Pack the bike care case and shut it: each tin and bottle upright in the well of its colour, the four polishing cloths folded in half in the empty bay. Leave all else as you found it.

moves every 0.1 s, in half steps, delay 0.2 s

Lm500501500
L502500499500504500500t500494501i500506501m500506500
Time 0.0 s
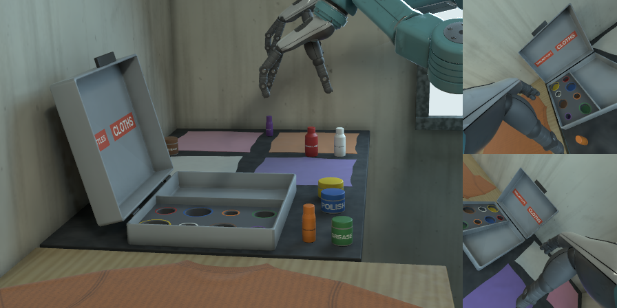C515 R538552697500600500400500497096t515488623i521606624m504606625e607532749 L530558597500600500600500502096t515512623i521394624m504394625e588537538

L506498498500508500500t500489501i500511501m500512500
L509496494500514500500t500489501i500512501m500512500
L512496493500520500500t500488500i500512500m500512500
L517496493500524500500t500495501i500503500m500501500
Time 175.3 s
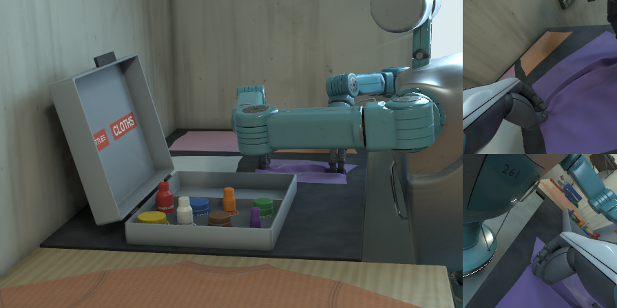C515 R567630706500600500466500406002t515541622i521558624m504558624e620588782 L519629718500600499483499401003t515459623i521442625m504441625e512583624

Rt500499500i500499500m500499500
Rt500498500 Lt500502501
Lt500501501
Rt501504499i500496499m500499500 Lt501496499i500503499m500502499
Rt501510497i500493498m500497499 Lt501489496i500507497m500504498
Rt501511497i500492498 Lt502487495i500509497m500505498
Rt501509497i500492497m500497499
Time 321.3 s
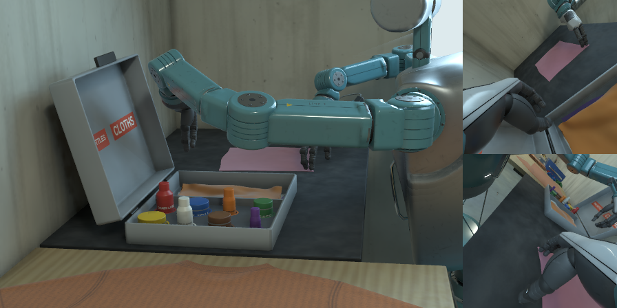C515 R557629725502600501444502417088t515495625i521598626m504598625e628574784 L472603676500600500487500401022t515472625i521434625m504435626e508573599

R529502469501492497500m501501500
R524502473499494498500
R518502480499496498500
R512502487499496498500
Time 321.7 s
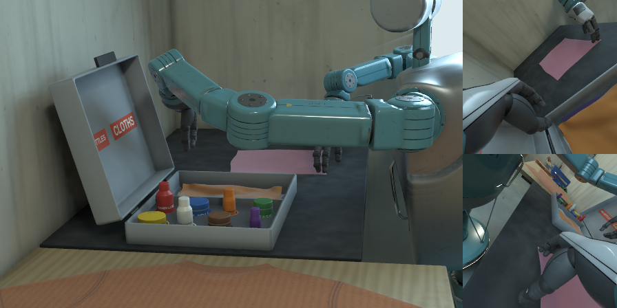C515 R564629718501600502449502414088t515495625i521598626m504598625e629574784 L472603676500600500487500401022t515472625i521434625m504435626e508573599

R506502493m501501500
hold
Rm501502500
hold
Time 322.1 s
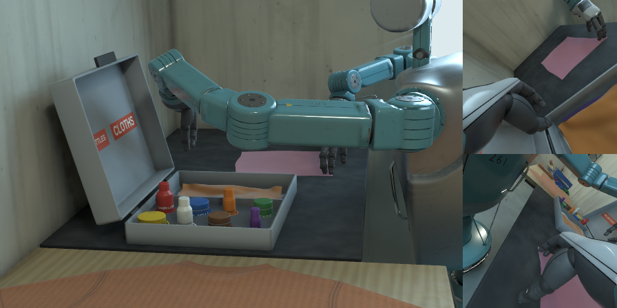C515 R566629716502600501451502413088t515495625i521598626m504598625e629574784 L472603676500600500487500401022t515472625i521434625m504435626e508573599

R500500500 L501500502t500502500i500498500m500498500
R500496500 L505500513t500508500i500492500m500492500
R498492501 L511500528t500513500i500487500m500487500
R496486501 L516500541502498499500t500517500i500484500m500483500
R497482503m500499500 L522500549t500518500i500483500m500482500
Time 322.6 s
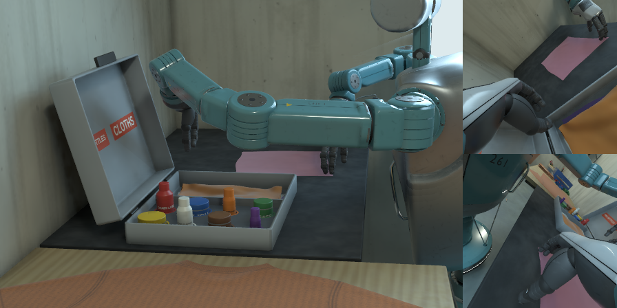C515 R566628716502600501451502413089t515495625i521598626m505599625e629574784 L474603679500600500487500401036t515478625i521427626m504428626e508573601

R497484508500498500500m499499500 L526502554500496500500t500519500i500482500m500482500
R494488511500496500500 L526504554t500516500i500485500m500485500e503492533
R492492512500494500500 L528504553500498500500m500491499e504492531
R494494511501490502500e497494499 L527506552e504496533
